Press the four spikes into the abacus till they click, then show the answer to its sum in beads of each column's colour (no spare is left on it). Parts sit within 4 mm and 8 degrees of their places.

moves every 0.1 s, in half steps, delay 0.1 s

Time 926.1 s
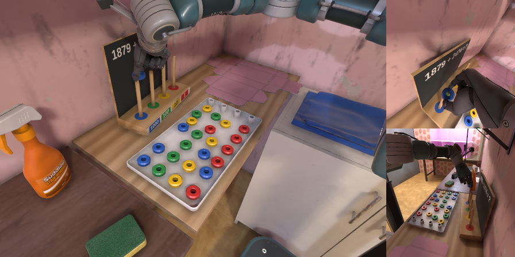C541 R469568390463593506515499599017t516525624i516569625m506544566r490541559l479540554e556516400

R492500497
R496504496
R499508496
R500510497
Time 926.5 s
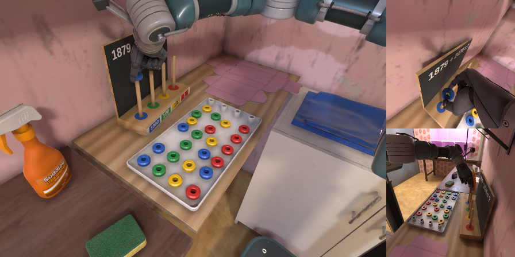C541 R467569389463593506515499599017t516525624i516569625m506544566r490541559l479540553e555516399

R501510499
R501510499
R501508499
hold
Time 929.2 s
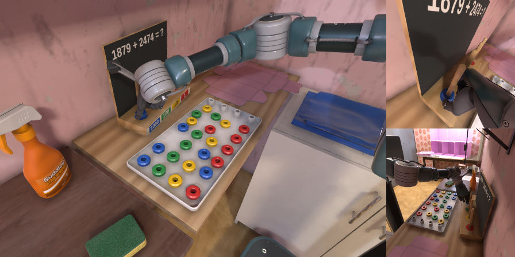C541 R467601389463593506515500599017t516524624i515570625m506544567r490541559l479540553e555541396

R501500499t500498500i500502500
Rt500498500i500502500
Rt500497500i500503500
Rt500496500i500504500m500500503r500500502l500500502
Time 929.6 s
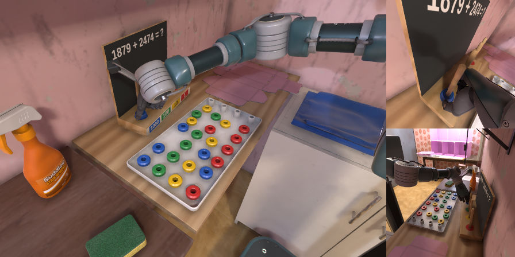C541 R467601389463593506515500599020t516522624i515572625m506544567r490541559l479540553e555541396

R501498499t499496500i500504500m500500505r500499504l500500503
Rm500500505r500499505
Rm500500504r500499503
R510492496r499500502l500500502
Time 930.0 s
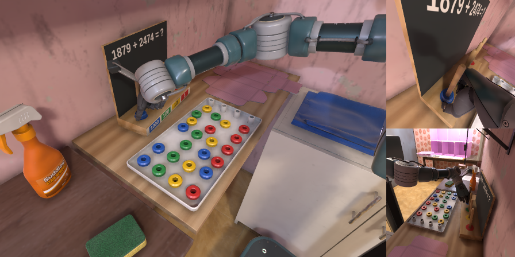C541 R467601389463593506515500599026t515518624i515576625m506544572r491540564l479540556e555541396

R524482494r499500502
R543476493500498500500m500500501
R557478491500494500500r500500501l500499501
R571488489500488500500
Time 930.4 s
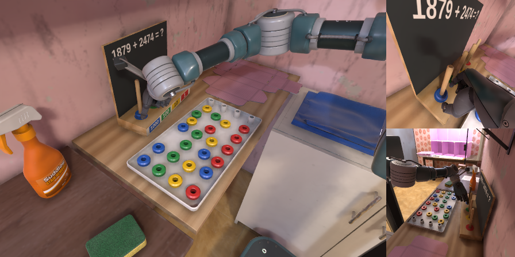C541 R473598389463593506514500599027t515518624i515576625m506543574r490540566l478540558e557539400

R586502487500482500500
R595512486499480499500l501500501
R595518486499478499500l501500501
R580516486499482499500
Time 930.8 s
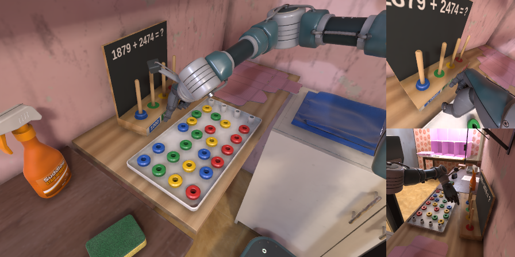C541 R491598386462593501502500600027t515518624i515576625m506543574r490540566l479540559e569538411

R558512490501486499500
R534508493501492499500
R514504495
hold
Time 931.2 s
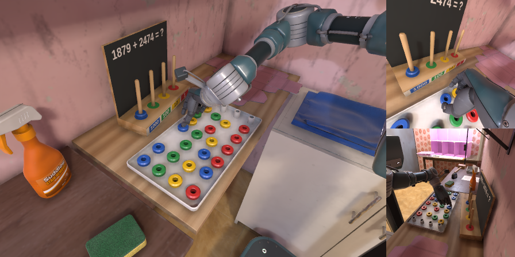C541 R502601385462593498493500600027t515518624i515576625m506543574r490540566l479540559e577538417

hold
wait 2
R499516496500504500500
R497534494500510500500
R499542496
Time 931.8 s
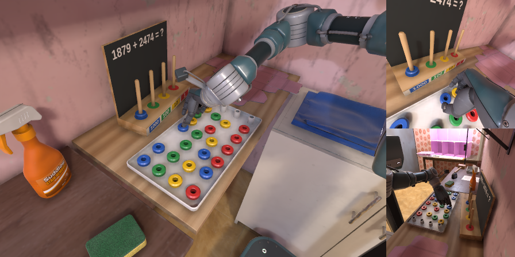C541 R501602385463593498494500600027t515518624i515576625m506543574r490540566l479540559e577539417

R500534497
R501520499
hold
hold
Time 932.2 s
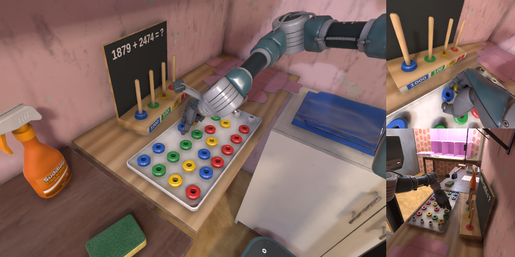C541 R501609384463593499498500600027t515518624i515576625m506543574r490540566l479540559e576543415

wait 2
Rt500503500i500497500
Rt500508500i500491500
Rt500502500i500498500
Rt500506499i500494499m500500499r500500499l500500499
Rt500503500i500496500m500500501r501500500l500499500
